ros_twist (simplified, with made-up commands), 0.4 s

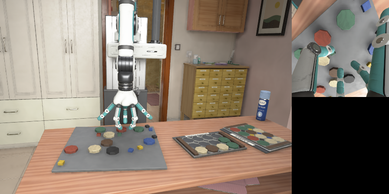R 498 -20 69, 0 0 -100, 100 -2 0, 54, tips 0 -35 147, 111 -36 131, 21 29 147, -20 28 147, -111 -36 131. Base. Camera 1347 -52 412, -96 13 -26, 13 99 4

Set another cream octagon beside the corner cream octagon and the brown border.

twist: {linear: {x: -0.021, y: -0.146, z: -0.017}, angular: {x: 0.00, y: -0.01, z: -0.12}}
gripper: {position: 0.055}
thumb: {thumb_x: 0.000, thumb_y: 0.000, thumb_z: 0.000}
index: {index_x: 0.000, index_y: 0.000, index_z: 0.000}
middle: {middle_x: 0.000, middle_y: 0.000, middle_z: 0.000}
ring: {ring_x: 0.000, ring_y: 0.000, ring_z: 0.000}
little: {little_x: 0.000, little_y: 0.000, little_z: 0.000}
cmd_vel: {linear: {x: 0.000, y: 0.000}, angular: {z: 0.000}}
